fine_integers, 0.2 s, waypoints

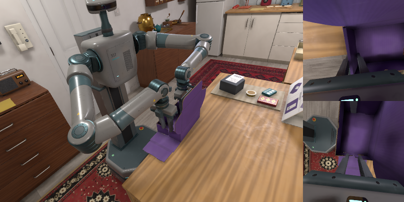R 523 -115 873, 1 12 -99, 100 0 1, 37. L 496 100 824, 0 -1 -100, 1 -100 1, 28. Base. Camera 897 -593 1488, -56 59 -58, 78 61 -13
52262,-11530,87329,-21672,-21591,-1343,3720,49594,9987,82362,31354,231,42,2820,0,0,0

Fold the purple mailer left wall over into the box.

52060,-11592,86210,-21664,-21604,-1183,3990,49626,10739,82470,31427,248,-77,0,-4,11,3
